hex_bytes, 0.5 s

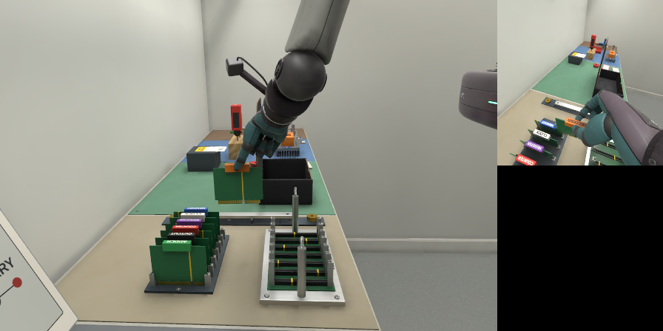R -25 189 691, -50 87 6, 10 -1 100, 1, tips 15 35 124, 16 57 125, 6 45 63, -10 42 56, -22 41 51. Base. Camera 385, -1 27 96, 100 3 0

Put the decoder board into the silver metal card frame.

3BD6276247EB809817FF2800800800800800800800800800800800800800800800800800800
